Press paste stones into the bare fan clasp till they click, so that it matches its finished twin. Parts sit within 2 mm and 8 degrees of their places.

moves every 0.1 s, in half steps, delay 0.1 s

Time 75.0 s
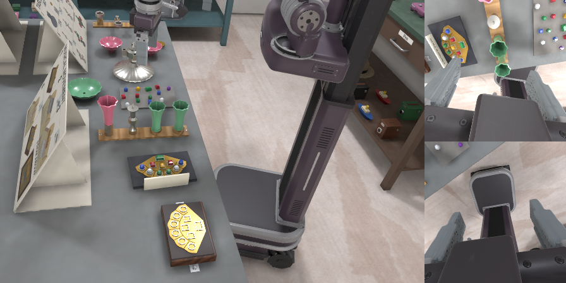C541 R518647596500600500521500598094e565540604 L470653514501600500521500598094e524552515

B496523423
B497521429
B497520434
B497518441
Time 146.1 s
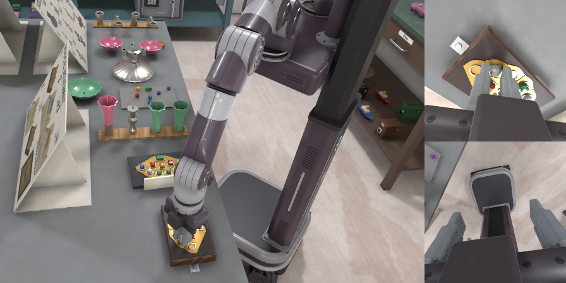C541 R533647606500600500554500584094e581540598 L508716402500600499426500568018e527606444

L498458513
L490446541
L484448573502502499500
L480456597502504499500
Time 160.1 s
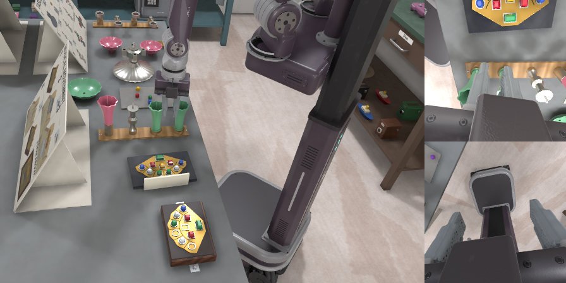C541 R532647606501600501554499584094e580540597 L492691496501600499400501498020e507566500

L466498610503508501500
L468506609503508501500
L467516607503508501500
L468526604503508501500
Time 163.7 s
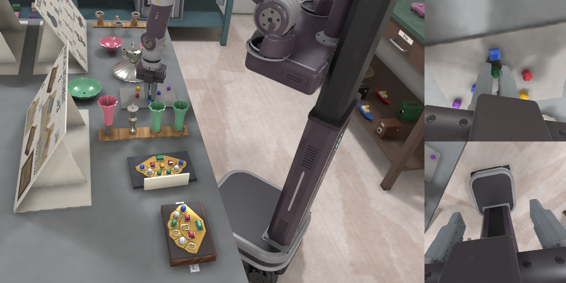C541 R533647606500600500554499584094e581540597 L473723556500600500401500514013e494600545

hold
L502476499
L501450494
L505426478500498500500
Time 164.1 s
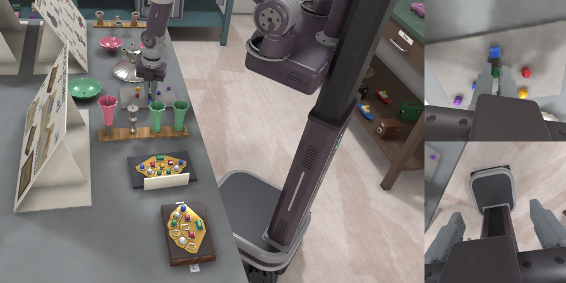C541 R532647606501600500554499584094e581540597 L473720556500600500401500514013e494599545

L512416458499496498500
L514416435499494498500
L518422419499492498500
L522434409499490498500
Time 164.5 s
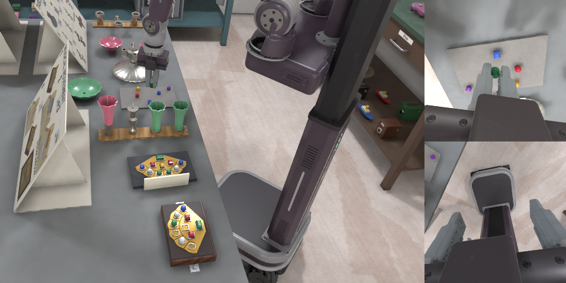C541 R533647606501600500554500584094e580540597 L475703545499600501401499510013e497582538

L522442402499490498500
L523454397497490499500
L524466394497490499500
L525480391497490499500
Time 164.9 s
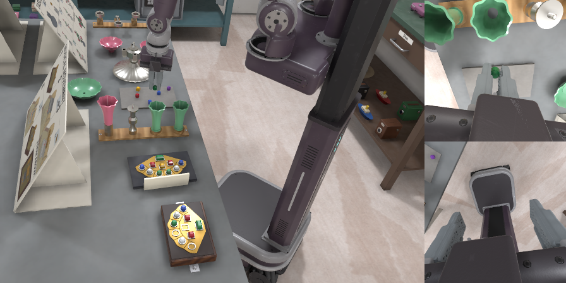C541 R533647606501600500554500584094e580540597 L479692524499600501400499503013e502570523

L525490388497490499500
L524498387497490499500
L526504386497490499500
L527508387497490499500
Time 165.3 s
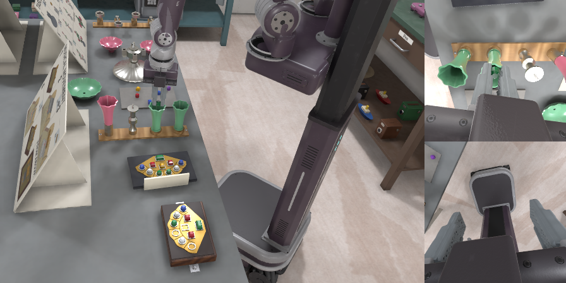C541 R532647606500600500554500584094e580540598 L484690501499600501400499496013e505566506

L527510387497490499500
L527512387497490499500
L527514387497490499500
L526516390497490499500
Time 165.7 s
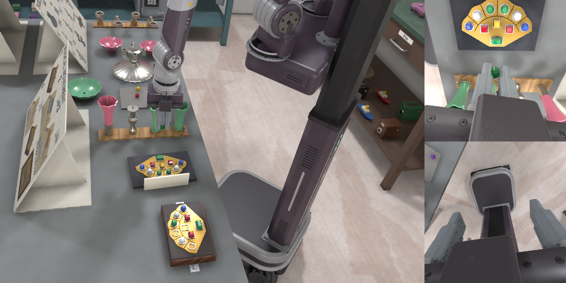C541 R532647606500600500554500584094e580540597 L490694474500600501401500488013e509570484

L525518388497490499500
L525518388497490499500
L526518390497492499500
L525516388497492499500
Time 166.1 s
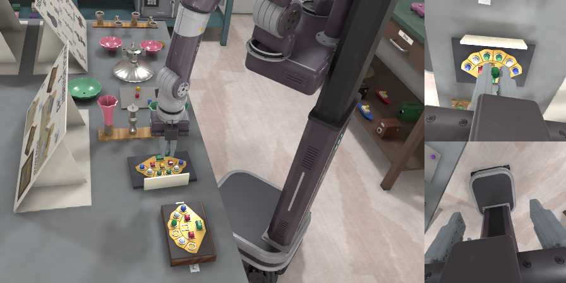C541 R533647606500600500554500584094e580540598 L494697454500600501402500482013e512574473

L526518390497490499500
L525518388497490499500
L526520390497490499500
L525524391497490499500
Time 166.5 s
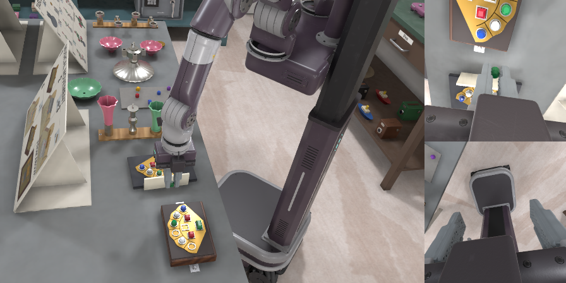C541 R533647606500600500554500584094e580540598 L499701430500600501403500475013e518582459

L523532397497492499500
L520540417
L516546441498498501500
L507540470
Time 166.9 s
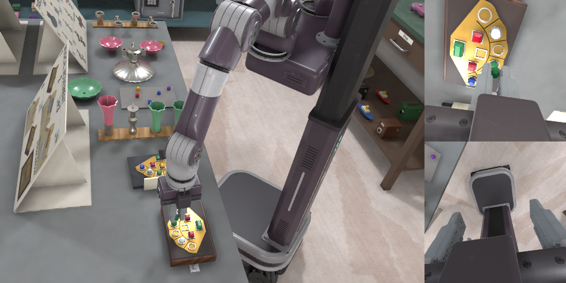C541 R533647606500600500554500584094e580540598 L503709411501600501404501470013e523595449

L503530489
L502516499
hold
hold
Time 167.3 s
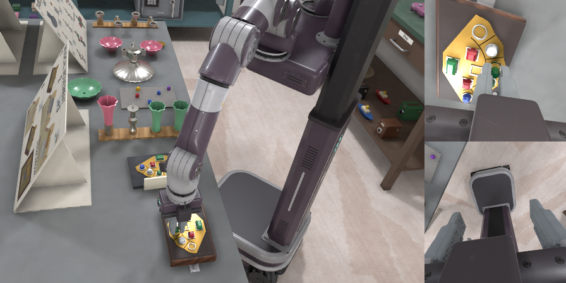C541 R533647606500600500554499584094e580540598 L504715408500600500405500470013e524602446

hold
hold
hold
L499498503
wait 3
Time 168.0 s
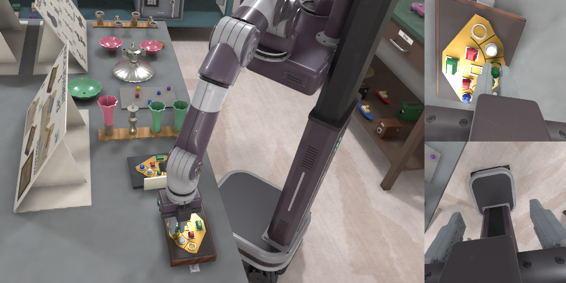C541 R533647606500600500554499584094e580540598 L503715408500600500405500470013e523602446

L501502502
L503508501
L503510501
L501510502
L501510502
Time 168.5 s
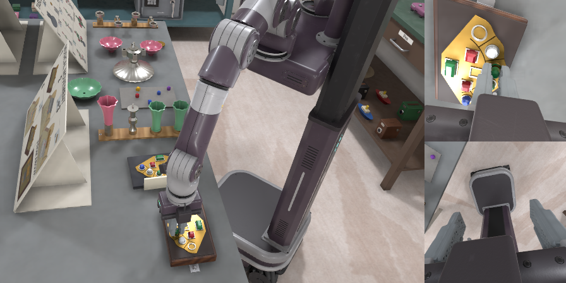C541 R533647606500600500554499584094e580540598 L504717408500600500405500470013e523604446

L501510502
L501512502
L501514502
hold
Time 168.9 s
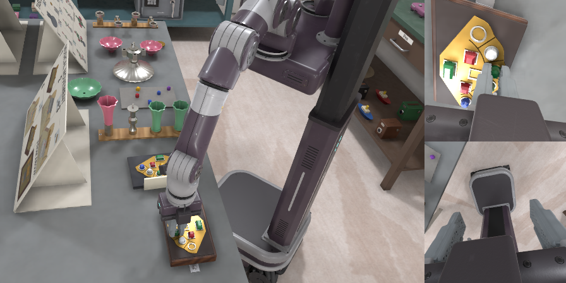C541 R533647606500600500554500584094e580540598 L503717408500600500405500470013e523605446

hold
L502506503
L502500503
L502496503
L502494503
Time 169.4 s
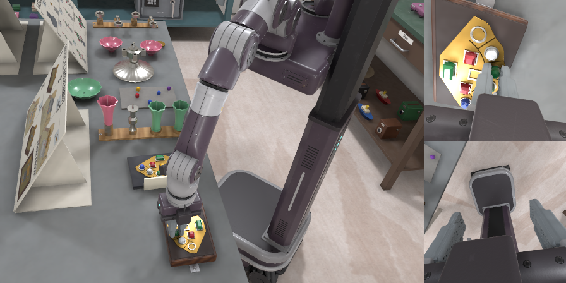C541 R533647606500600500554499584094e580540597 L504717408500600500405500470013e523605446

L501492502
hold
hold
L501492502498500501510
L501492502500500500505
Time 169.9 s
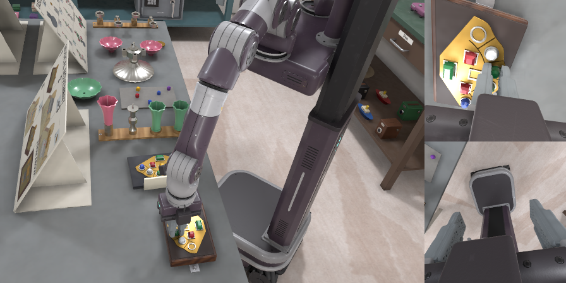C541 R533647606500600500554499584094e581540598 L504717408500600500405500470013e523605446

hold
hold
L500490504
L500468507
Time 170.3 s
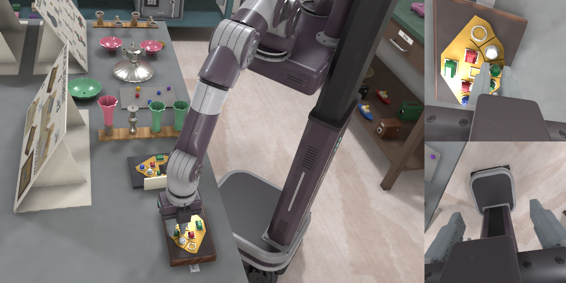C541 R533647606500600500554499584094e580540598 L504716408500600500405500470018e523604446

L499450524498504501500
L494444555500510500500
L489450582500520500503
L485460598500530500500
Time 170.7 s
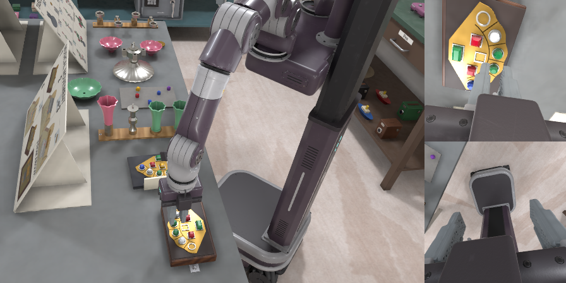C541 R533647606500600501554499584094e580540598 L503708414500600500404500473018e523594449

L485470605502536499500
L484476608502538499500
L484480608502540499500
L486480607502540499500
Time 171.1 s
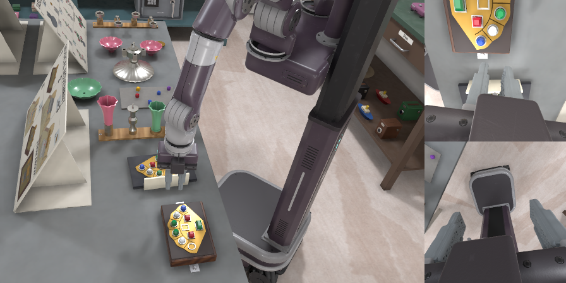C541 R533647606501600501554499584094e580540598 L499701435500600499400500498021e518581460

L486480607502538499500
L486480607503538501500
L486480607503540501500
L485480605502540499500
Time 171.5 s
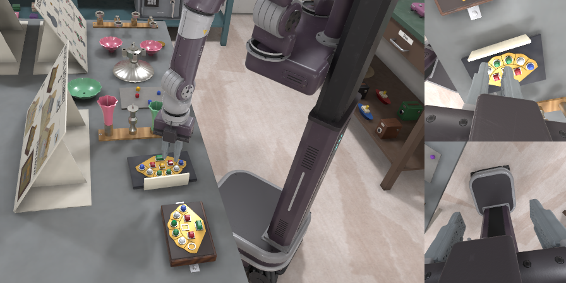C541 R533647606501600501554499584094e580540597 L496697458500600499403500526021e513574473

L486480607502538499500
L484482608503538501500
L486484607503538501500
L484484608502540499500
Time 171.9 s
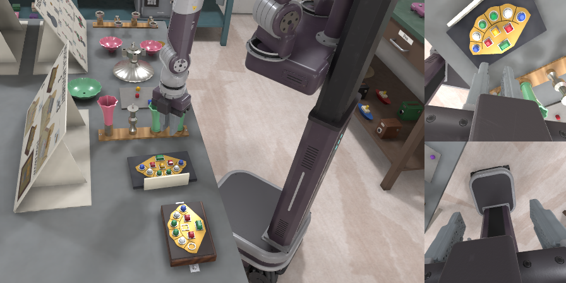C541 R533647606501600500554499584094e580540597 L493693480500600499414500552021e509568488

L484486608502540499500
L485490610503540501500
L487494609503538501500
L487498609502538499500
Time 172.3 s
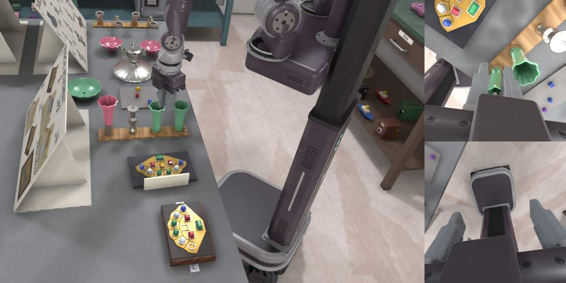C541 R532647606501600500554499584094e580540597 L489690502500600499433501574021e506566505

L487506609502540499500
L487514609503540501500
L488524606503538501500
L487532604503538501500
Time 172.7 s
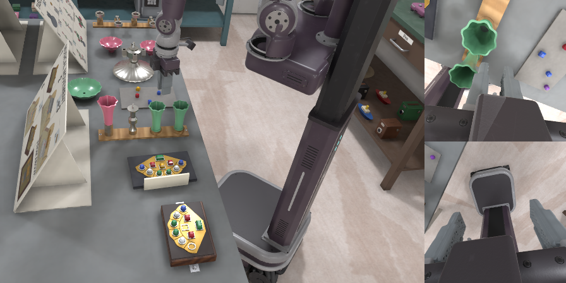C541 R532647606500600500554499584094e580540597 L486692525500600499457501590021e504567522

L487540602503540501500
L487546597503540501500
L488554592503538501500
L490560591503534501500
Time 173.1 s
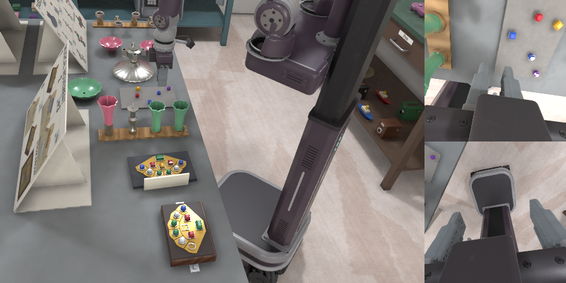C541 R532647606500600500554499584094e580540597 L482700546500600499484501599021e502577538

L492562578503526501500
L493562558503516501500
L496554535503508501500
L501540516
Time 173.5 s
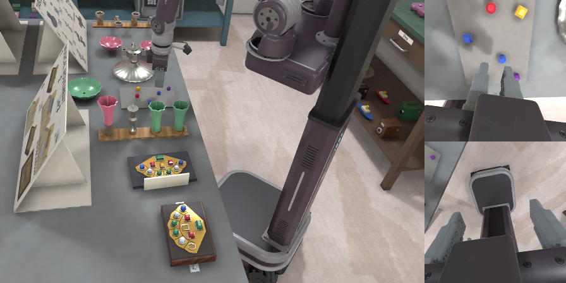C541 R533647606500600500554499584094e581540597 L480714562500600499503501600021e500591550

L502524503
hold
hold
hold
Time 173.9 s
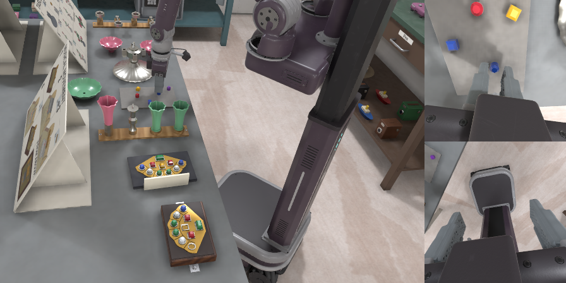C541 R533647606500600500554499584094e581540597 L480720564500600500504500600021e499597551

L502508499
L502516499
L502516499
L502512499
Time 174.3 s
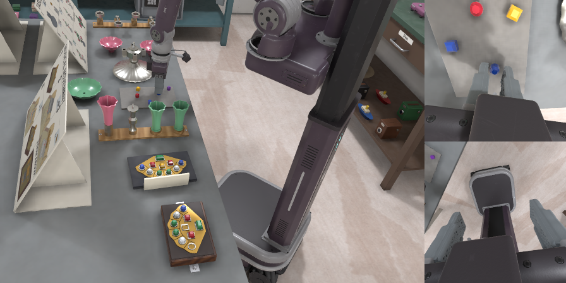C541 R533647606500600500554499584094e581540597 L480722564500600500504500600021e498598552

hold
hold
L502498499500502500479
hold
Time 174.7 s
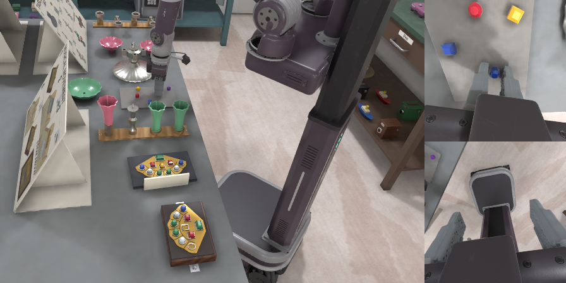C541 R533647606500600500554499584094e581540597 L480723564500600500504500600021e498600552

hold
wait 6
L503498498
hold
hold
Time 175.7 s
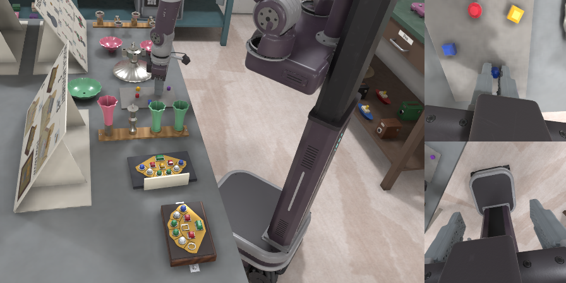C541 R533647606500600500554499584094e581540597 L480723564500600500505500600013e498600552

hold
L502478499
L502454496
L506434480
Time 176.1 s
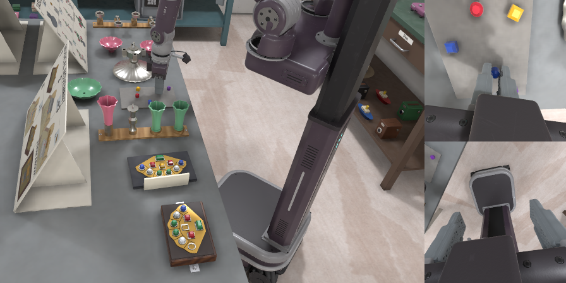C541 R532647606501600500554499584094e581540597 L480720563500600500505500600013e498598551

L512424458
L514424435
L518432419
L519440409
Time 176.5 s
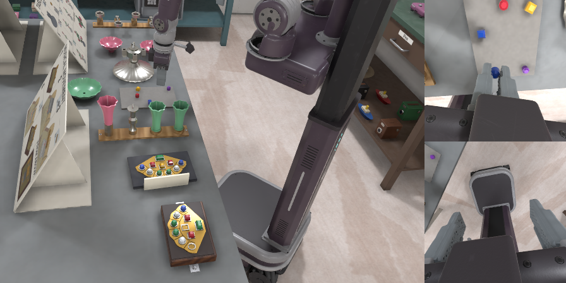C541 R533647606501600500554500584094e580540597 L482705553500600501505499600013e501583544

L521444405
L522452402497498499500
L523460399
L523470397
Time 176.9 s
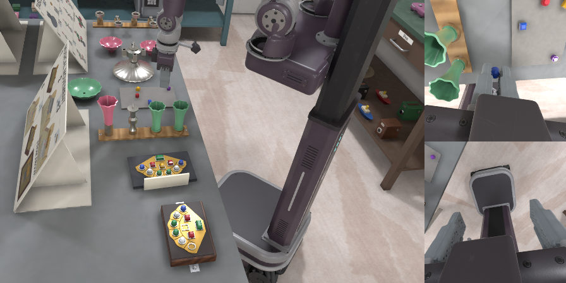C541 R533647606501600500554500584094e580540597 L486694533500600501504499600013e504571529

L524478394
L525486391
L525494391
L525502391
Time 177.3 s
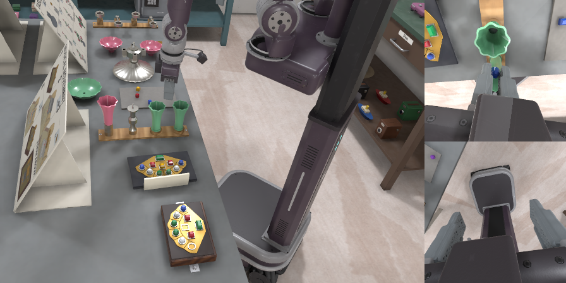C541 R532647606501600500554500584094e580540598 L491690511500600501504499600013e507565513

L525506391
L526508390
L526510390
L525512391
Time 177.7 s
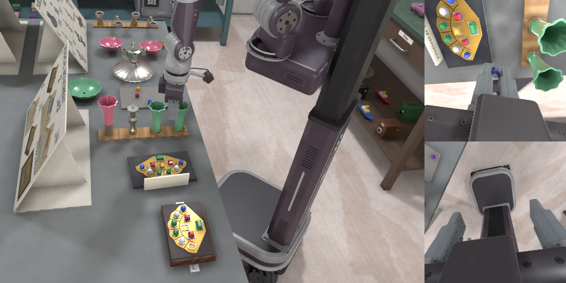C541 R532647606500600500554500584094e580540598 L496692488500600501504499600013e509566495

L526512390
L526514393
L526514393
L526514393
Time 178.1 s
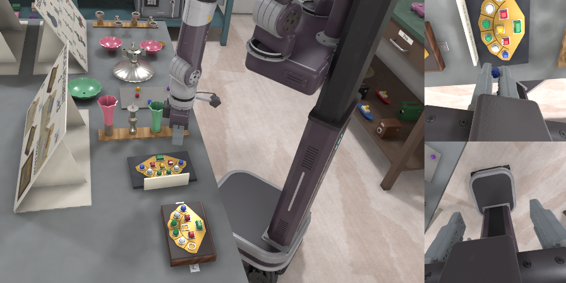C541 R533647606500600500554500584094e580540597 L500695465500600502504498600013e514570479

L526514393
L525514391
L524516394
L524514394
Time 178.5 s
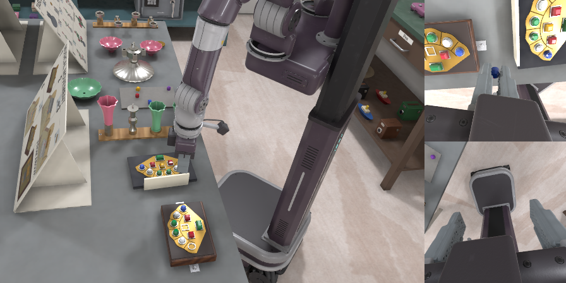C541 R533647606500600500554500584094e580540598 L505698442500600502504498600013e521576465

L524514394
L526516393
L524518394
L522522395
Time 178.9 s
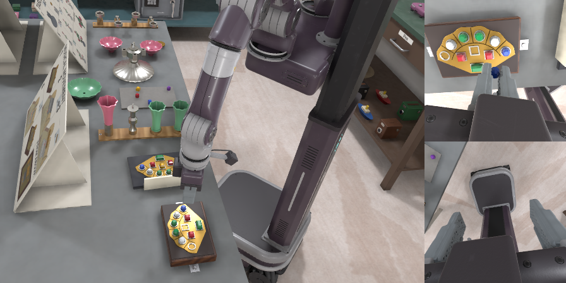C541 R533647606500600500554500584094e580540598 L510702420500600502504498600013e526584453

L522528402
L517538421496500500500
L513544448
L507538472
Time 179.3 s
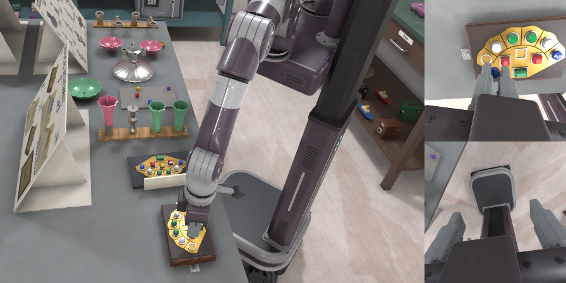C541 R533647606500600500554500584094e580540598 L514709401500600501504499600013e531597444

L502528492
L502514499
hold
hold
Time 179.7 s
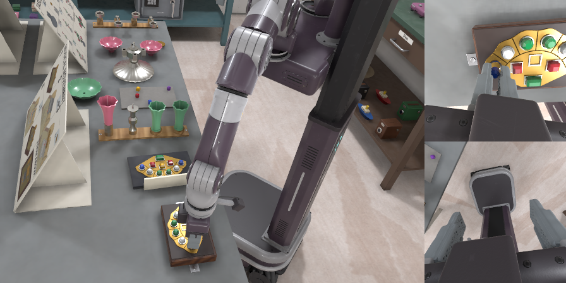C541 R533647606500600500554499584094e580540598 L514714399500600500504500600013e531605442

hold
hold
L499498503
L498498504
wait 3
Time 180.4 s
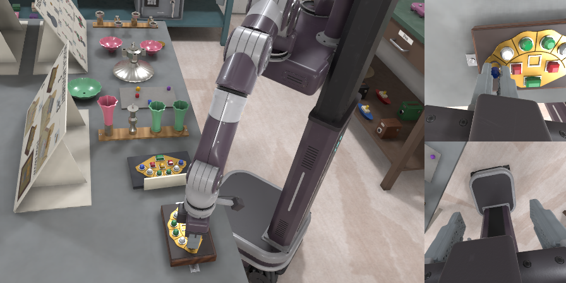C541 R533647606500600500554499584094e580540598 L514714399500600500504500600013e531605442

L500504500
L500510500
L501512502
L501510502
L501510502
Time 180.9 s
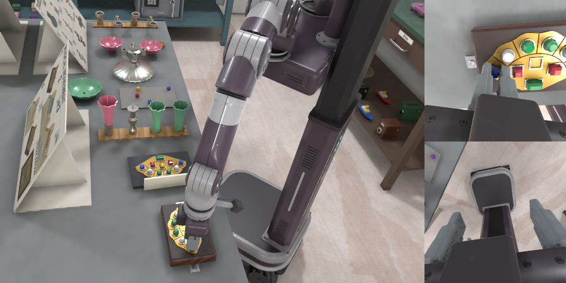C541 R533647606500600500554499584094e580540598 L514716399500600500504500600013e531607442

L501510502
L501514502
hold
L501514502
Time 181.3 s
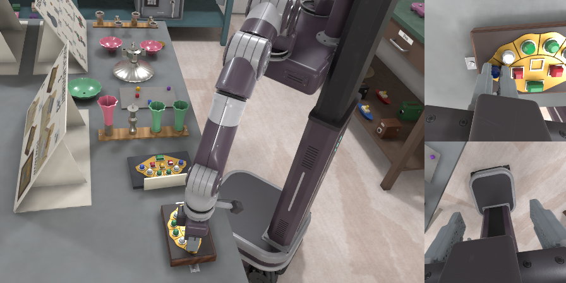C541 R533647606500600500554500584094e580540598 L514717399500600500504500600013e531608442

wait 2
L501506502
L501500502
L501496502
L501494502
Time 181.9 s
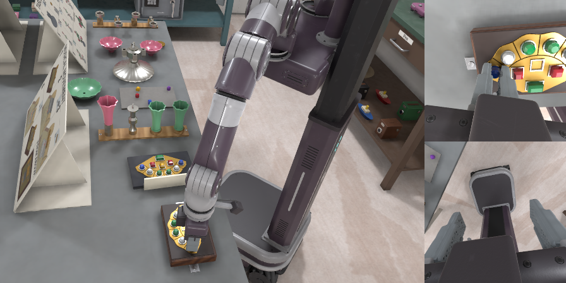C541 R533647606500600500554499584094e580540597 L514717399500600500504500600013e531608442

hold
hold
L501494502500500500510
L501494502500500500505
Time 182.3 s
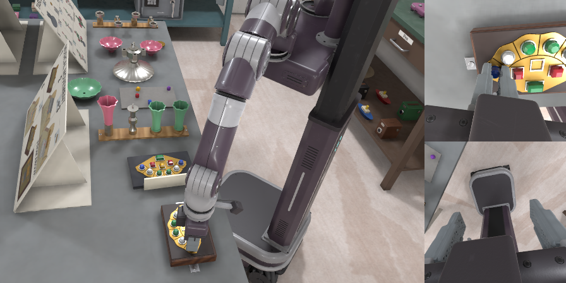C541 R533647606500600500554499584094e581540598 L514717399500600500504500600014e531607442

hold
hold
L499486503
L499466506
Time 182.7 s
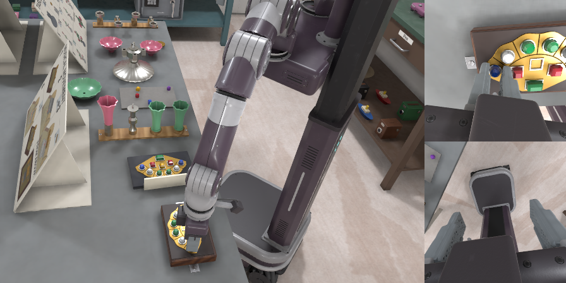C541 R533647606500600500554499584094e580540598 L514716399500600500504500600018e531607442

L495450526
L488446557
L480452585500502500500
L476462602502504499500
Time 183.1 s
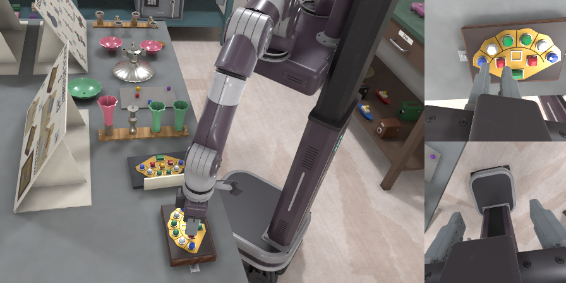C541 R533647606500600501554499584094e580540598 L512707407500600499504501600018e530596445

L473472608502504499500
L472478611502506499500
L472482611503506501500
L471482614503504501500
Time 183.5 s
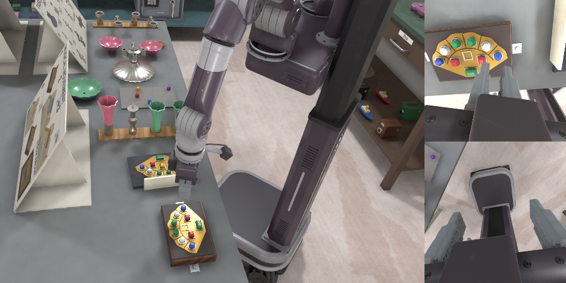C541 R533647606501600501554499584094e580540598 L506701430500600499508501600018e524583456

L470482612503504501500
L470482612503506501500
L470482612503506501500
L468482611
